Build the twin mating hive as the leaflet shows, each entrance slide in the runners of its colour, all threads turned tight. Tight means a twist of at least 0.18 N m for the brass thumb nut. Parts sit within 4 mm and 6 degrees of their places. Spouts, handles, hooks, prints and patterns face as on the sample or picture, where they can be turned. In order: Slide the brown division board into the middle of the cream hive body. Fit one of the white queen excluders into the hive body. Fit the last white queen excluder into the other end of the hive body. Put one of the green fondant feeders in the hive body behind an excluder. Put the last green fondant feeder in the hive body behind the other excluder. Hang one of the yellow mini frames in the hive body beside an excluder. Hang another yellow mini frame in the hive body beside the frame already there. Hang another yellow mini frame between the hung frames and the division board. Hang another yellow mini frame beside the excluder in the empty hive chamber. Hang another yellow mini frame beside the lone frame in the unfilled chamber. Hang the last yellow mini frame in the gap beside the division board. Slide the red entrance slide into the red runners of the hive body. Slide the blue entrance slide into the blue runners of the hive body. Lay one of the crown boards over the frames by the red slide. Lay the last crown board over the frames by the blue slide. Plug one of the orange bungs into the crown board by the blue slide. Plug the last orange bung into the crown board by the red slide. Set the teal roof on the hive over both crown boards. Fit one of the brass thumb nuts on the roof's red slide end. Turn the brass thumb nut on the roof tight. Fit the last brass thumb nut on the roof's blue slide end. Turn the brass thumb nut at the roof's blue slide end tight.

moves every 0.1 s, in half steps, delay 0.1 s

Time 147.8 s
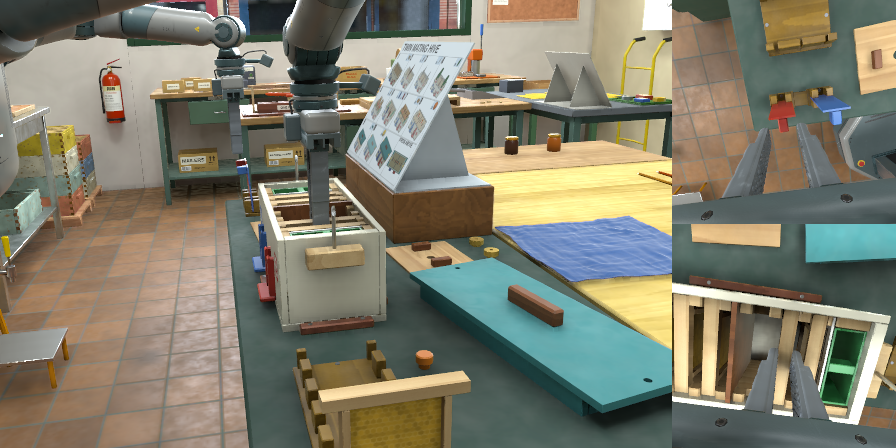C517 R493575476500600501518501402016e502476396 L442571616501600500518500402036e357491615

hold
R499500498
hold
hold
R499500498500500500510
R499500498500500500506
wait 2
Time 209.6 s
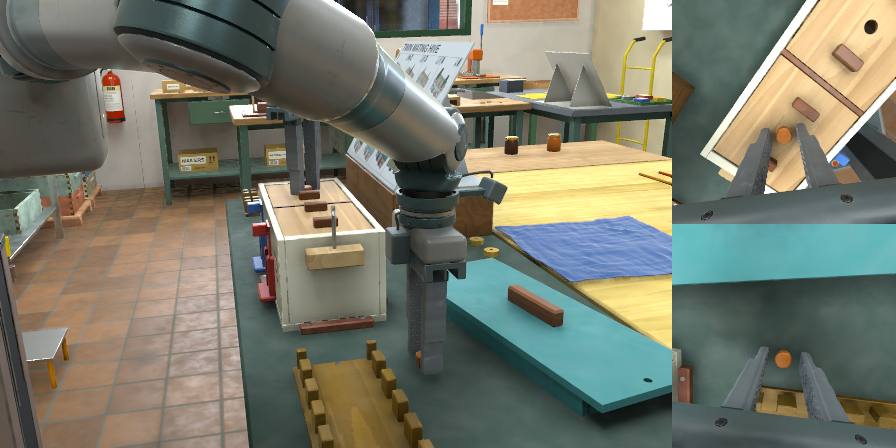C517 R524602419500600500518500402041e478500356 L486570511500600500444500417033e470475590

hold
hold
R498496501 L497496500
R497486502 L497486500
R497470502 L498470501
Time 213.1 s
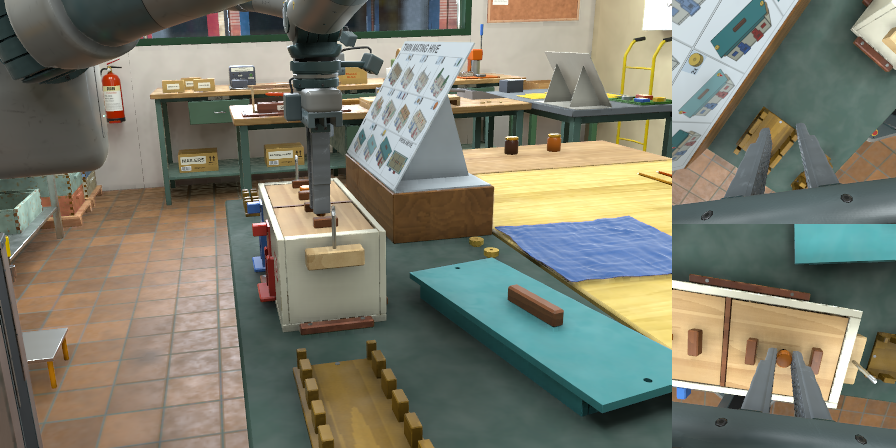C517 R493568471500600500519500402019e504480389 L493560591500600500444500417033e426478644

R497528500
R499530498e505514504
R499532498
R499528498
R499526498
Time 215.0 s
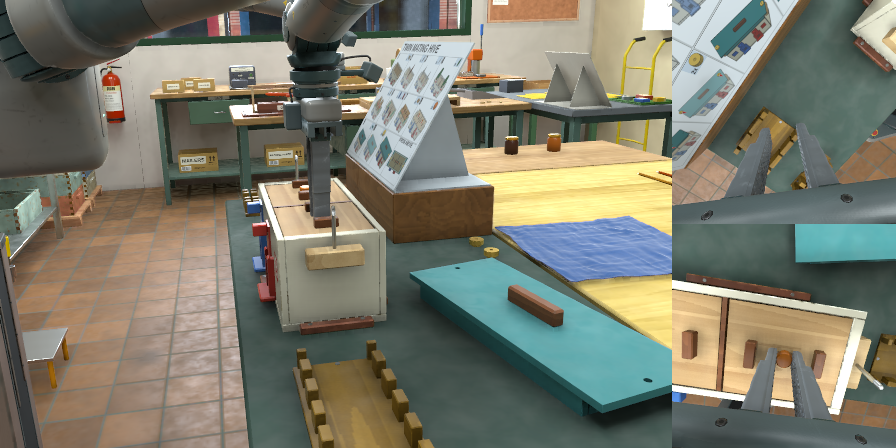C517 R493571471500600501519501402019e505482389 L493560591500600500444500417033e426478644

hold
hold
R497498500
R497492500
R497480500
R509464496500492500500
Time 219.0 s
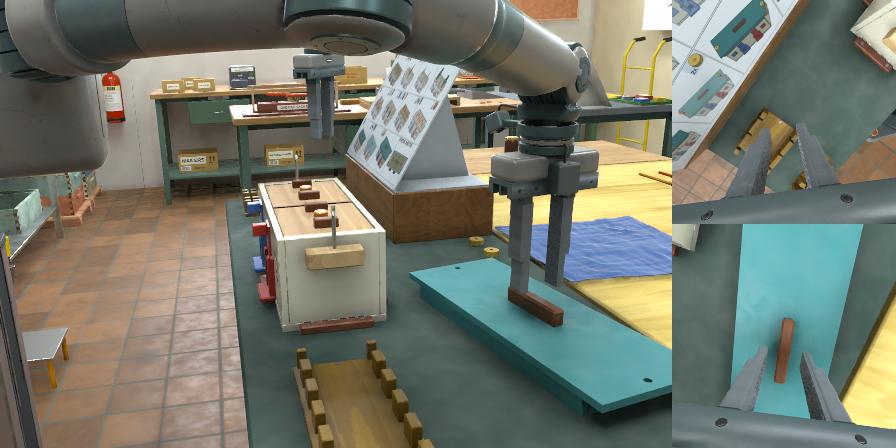C517 R563587438500600500593500536043e502496382 L493560591500600500444500417033e426478644

R497544500
R498534501
R496518501
hold
hold
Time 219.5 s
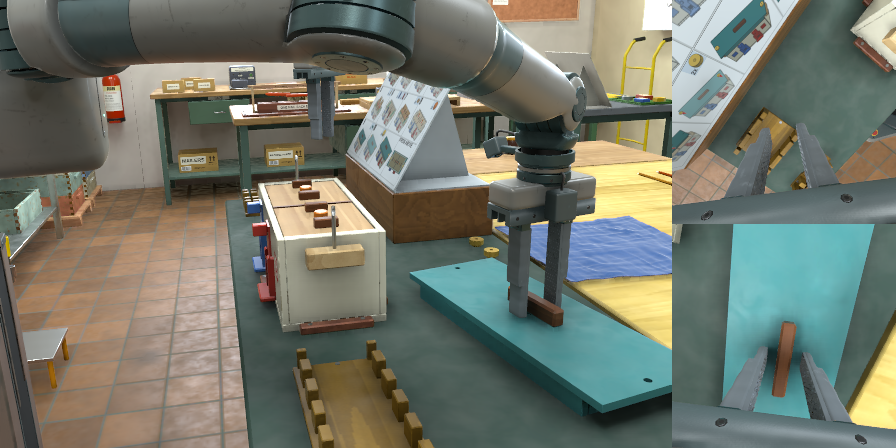C517 R563595438500600500593500537043e503499383 L493560591500600500444500417033e426478644

R497498500
R497498500500500500460
R498498501500500500460
R498498501500500500462
hold
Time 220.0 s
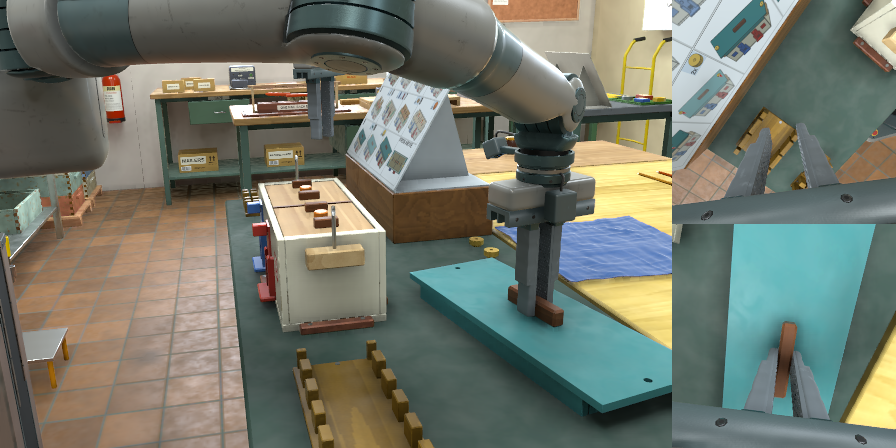C517 R563595438500600500593500537017e503500383 L493560591500600500444500417033e426478644

R498496501
R498486501
R498468501e504486505
R498436501e497470500
R497408502e494458495 Le506498495
R488384507e492456493
R478372514500502500500e488448491
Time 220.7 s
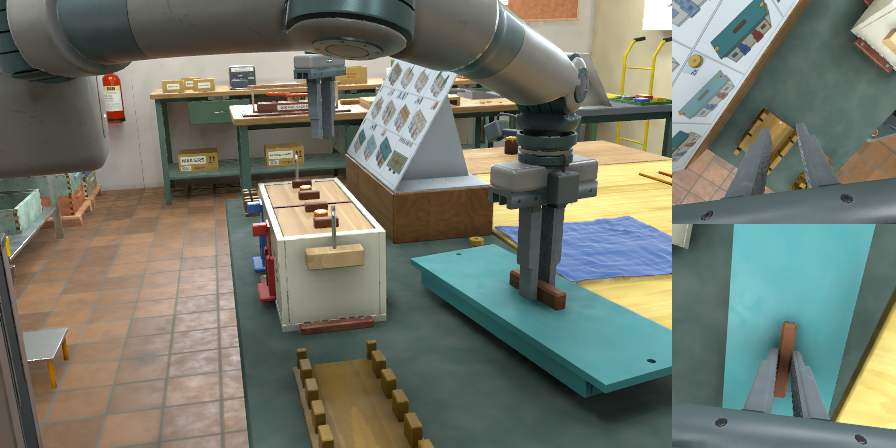C517 R564588438500600500593500537017e502496382 L493561591500600500444500417033e426478644

R459378528
R443388540500504500500
R425402553500506500500
R412416563501506502500
R404430569501506502500
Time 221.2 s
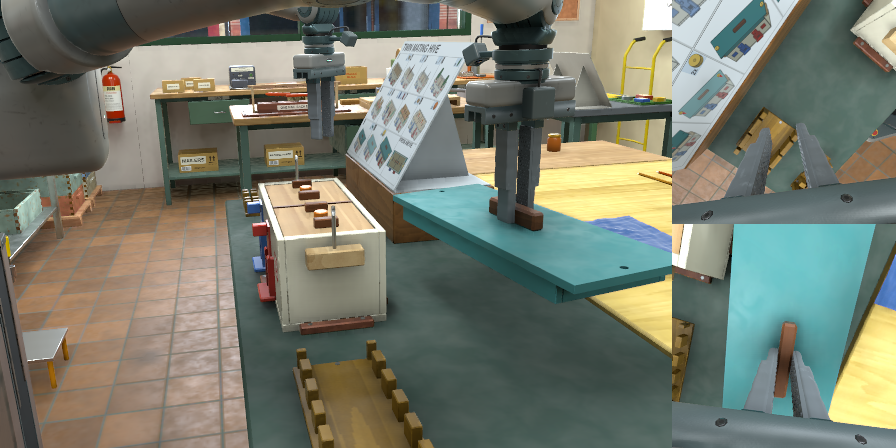C517 R555563444501600500594499534017e499485379 L493560591500600500444500417033e426477643

R399440572501506502500
R396450575498508501500e508466521
R394454576500508503500e513462530
R394458576500506503500e514462532
R393462577501506502500e516464538
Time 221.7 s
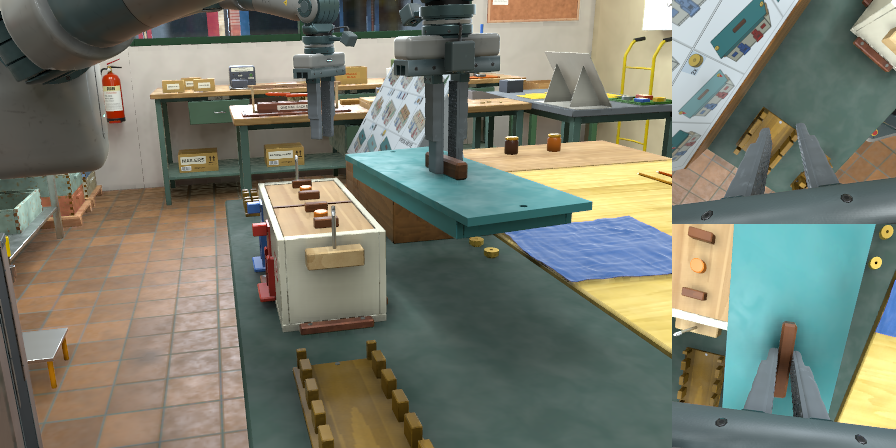C517 R532550460501600500596500528017e499477383 L493560591500600500444500417033e426477643

R392464575500506500500e519464546
R390464577501508502500e520458557
R390466577501506502500
R391470578501508502500
R391484578501506502500
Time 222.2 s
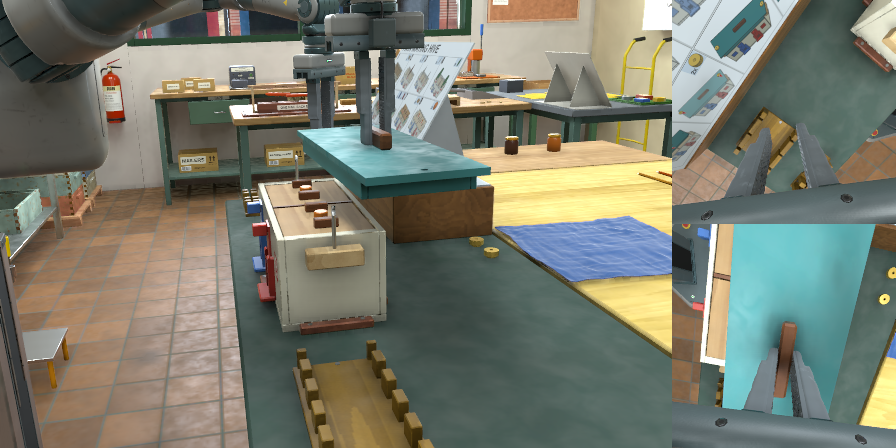C517 R510543477501600500597499523017e503468394 L493560591500600500444500417033e426477643

R394502576501506502500e527466590
R410534564501506502500
R433558547
R459562525
R480550513
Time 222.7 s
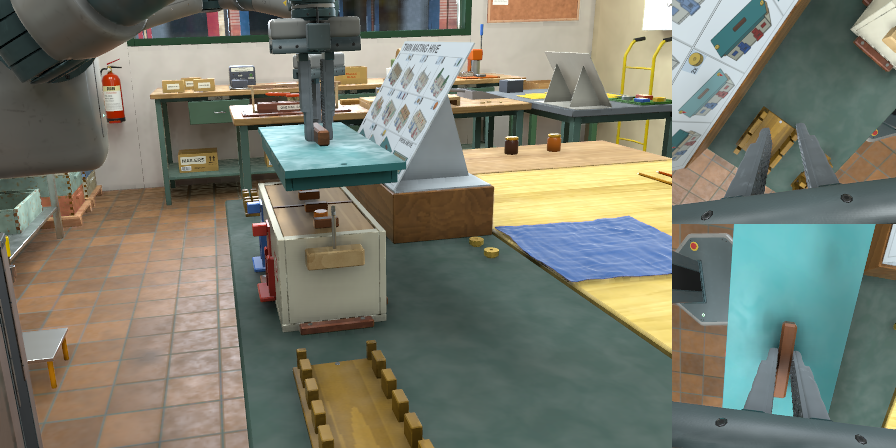C517 R491548490501600500598499519017e509465409 L493560592500600500444500417033e426477643

R492526503
hold
R497500500
hold
hold
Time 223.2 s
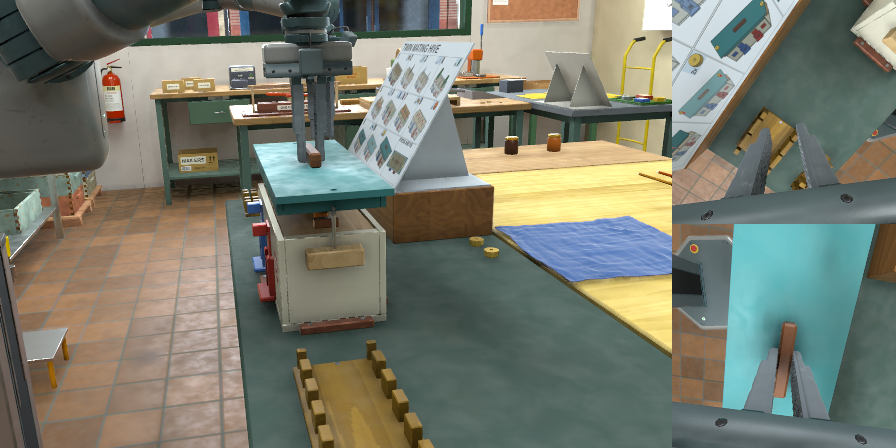C517 R490553491500600500598500519017e510468411 L493560591500600500444500417033e426477643

hold
hold
R498496497
hold
hold
hold
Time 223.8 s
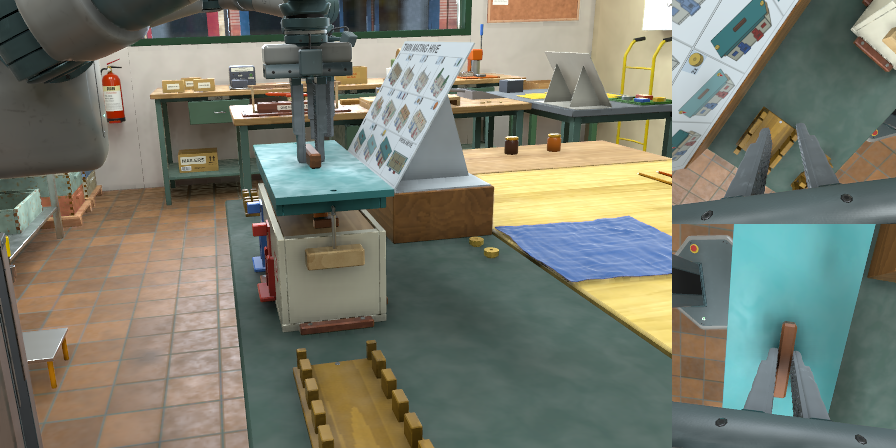C517 R490553491500600500598500519017e510468410 L493560592500600500444500417033e426477643

R499504498
R499510498499502498500
R497516500
R497516500
R497516500
R497516500
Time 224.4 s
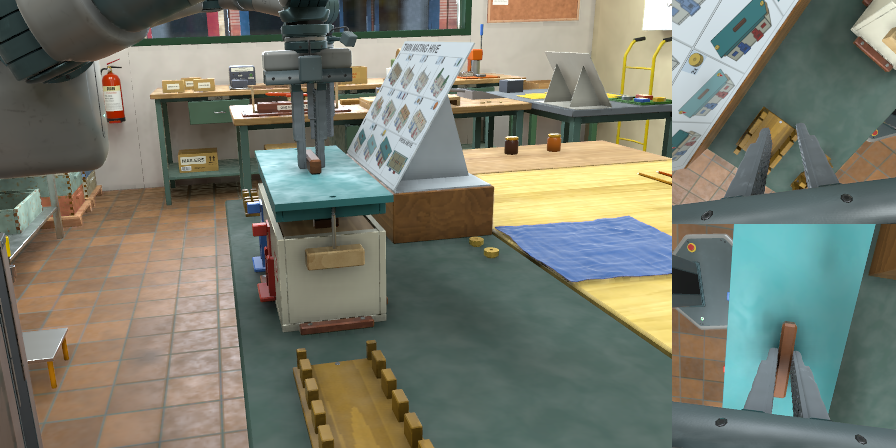C517 R490557491501600500598500518017e511470412 L493560592500600500444500417033e426477643

R497516500e505510506
R497516500e505510506
R498514497e502506503
R498512497
R499506498
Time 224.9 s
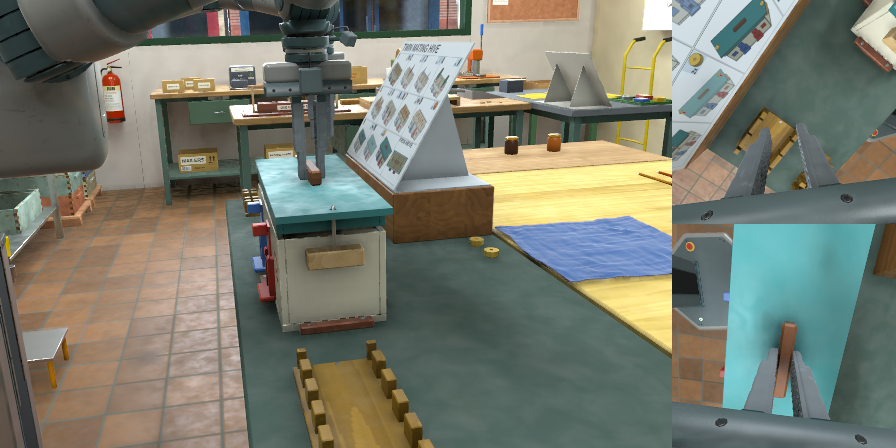C517 R490560491500600500598500518017e512471412 L493560592500600500444500417033e426477643

R497502500
R497498500
hold
hold
R497500500500500500516
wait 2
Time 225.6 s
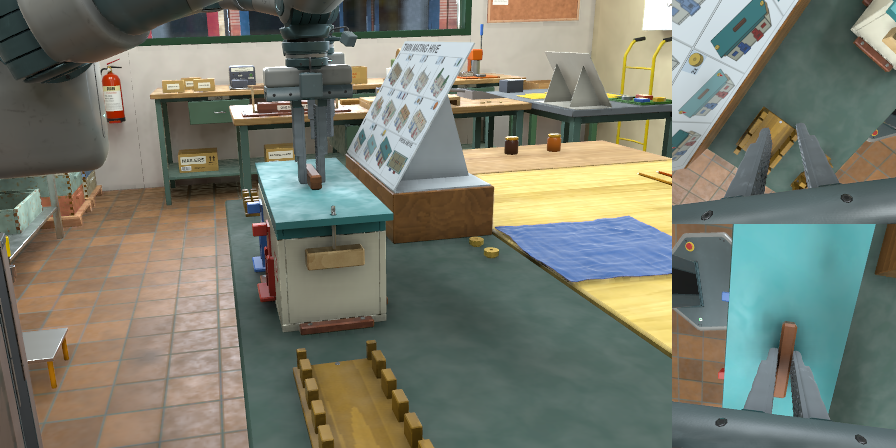C517 R490562491500600500598500518032e512472412 L493560592500600500444500417033e426477643

hold
R499490498
R499478498
R500454500
R503428500500498500500
R528426507500494500500
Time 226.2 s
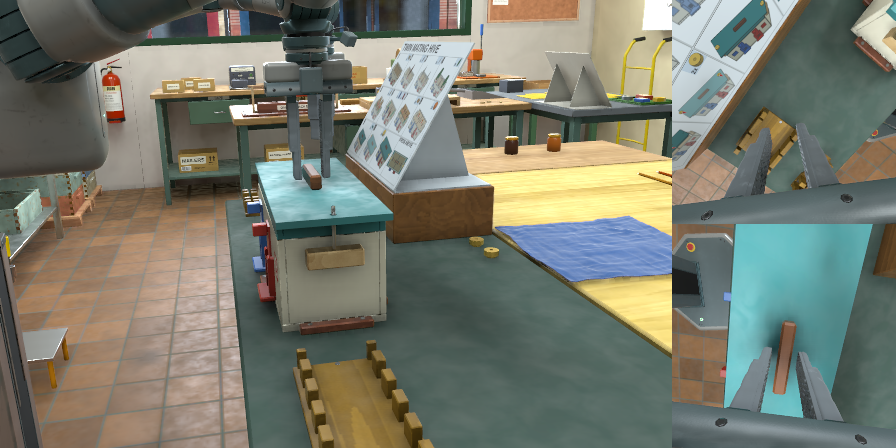C517 R490559491500600500598500518033e511470412 L493560592500600500444500417033e426477643

R567452520500486500500e496486501
R601494529500480500513e509514516
R619530536500478500500e519532526
R622550537500476500500
R621560535500476500500
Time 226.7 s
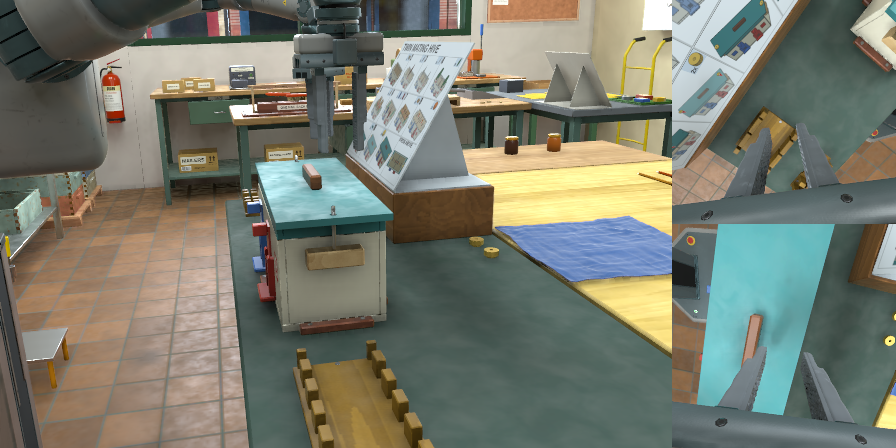C517 R504551496500600500596500528046e511469412 L493560592500600500444500417033e426477643

R619560533500476497500
R618562535500476497500
R621562535500476497500
R619562536500476497500e521552562
R621562535500478497500e518548569
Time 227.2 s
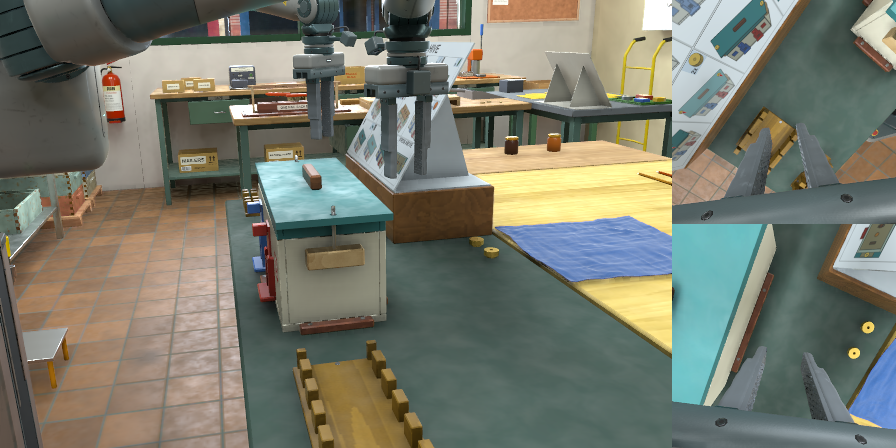C517 R531564503499600500590501544046e516480421 L493560591500600500444500417033e426477643

R619562536500478497500
R618566535500478497500
R612572534500476497500
R599582529502480496500
R579594523502484496500
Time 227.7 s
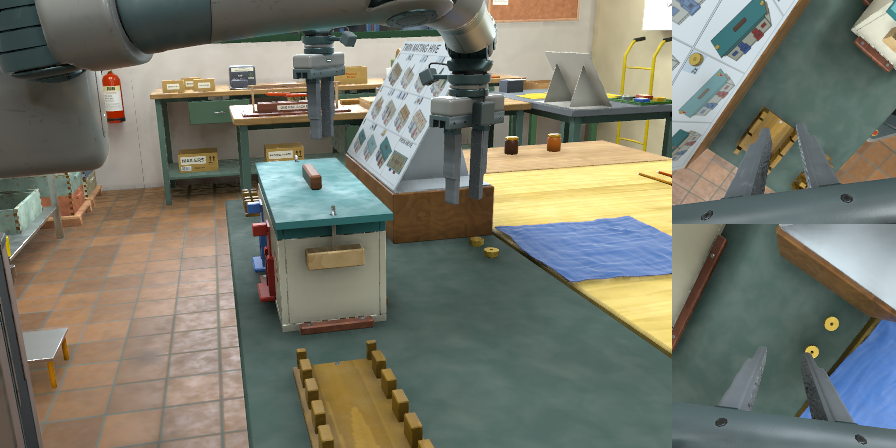C517 R556578511498600499581502559046e520492437 L493560592500600500444500417033e426477643

R554590515500490497500
R529574509500494497500
R510546503
R500522500
hold
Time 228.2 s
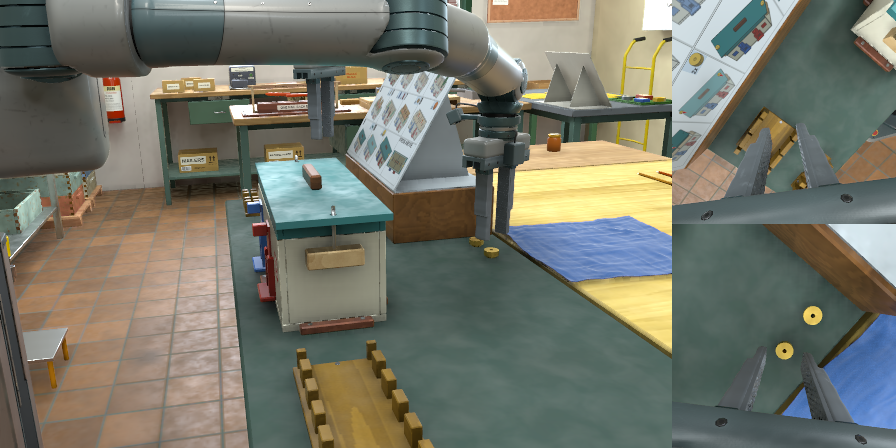C517 R568595515499600500576501565046e520504448 L493560592500600500444500417033e426477644

hold
hold
R499506498
R499514498
R499526498
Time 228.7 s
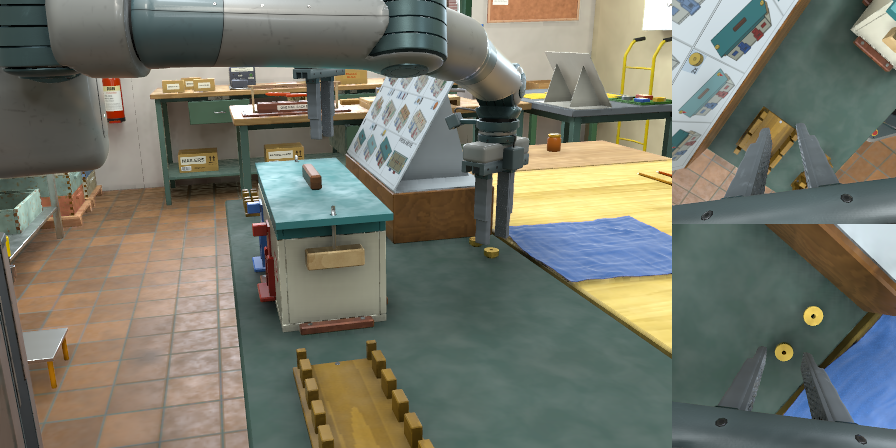C517 R568596515500600500576500565046e520506448 L493560592500600500444500417033e426477644

R499534498
R499534498
R499528498
R499514498
R496506498502500499460
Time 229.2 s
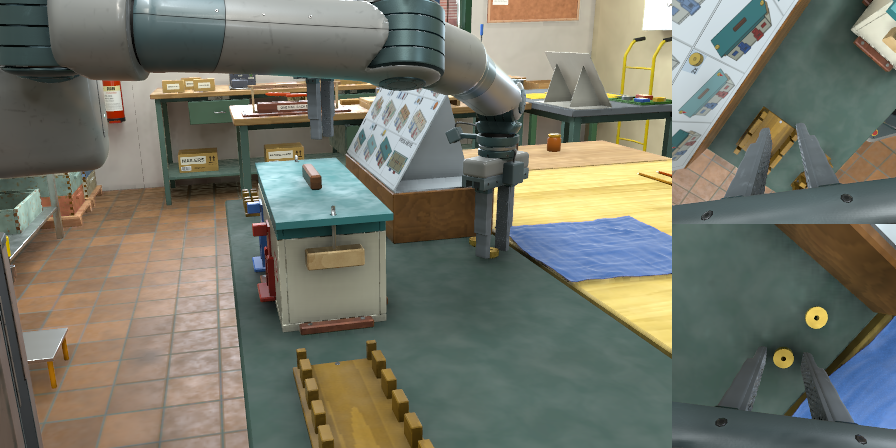C517 R569603515500600500576500565046e520510449 L493560592500600500444500417033e426477644

R496500498502500499460
R498498497500500500466
hold
R499496498
R497486500
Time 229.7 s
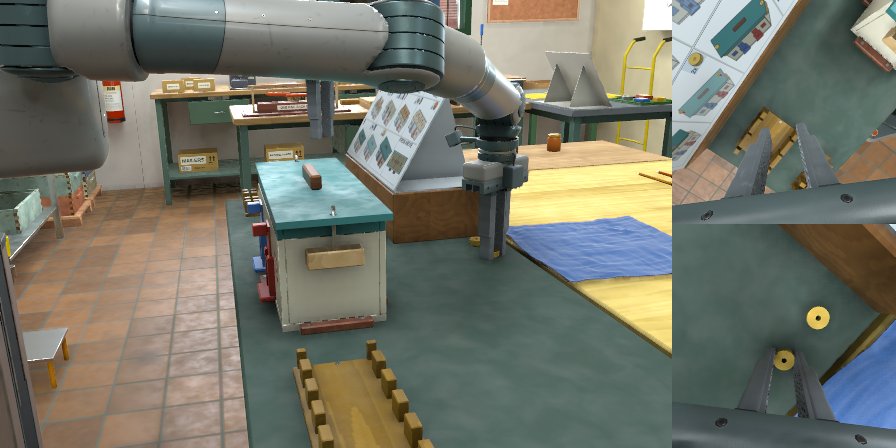C517 R568604514500600500576500565024e520510449 L493560592500600500444500417033e426477644

R496470498
R492440493502494499500
R484416485502488499500
R465402466500474500500e504434445 Le506506498
R445404446498462501500
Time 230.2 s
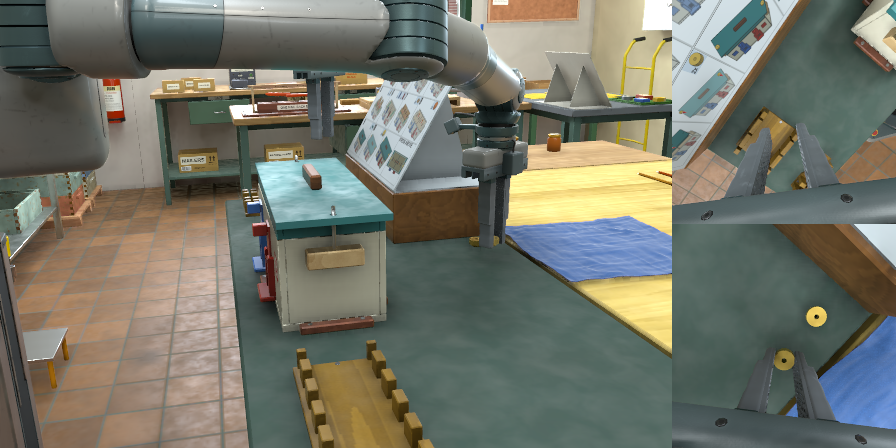C517 R568596514501600500574499567024e520505445 L493560592500600500444500417033e426477644

R430416430498450501500
R420428420500442503500
R415436416500438503500
R414438414500436503500
R412438415498436501500
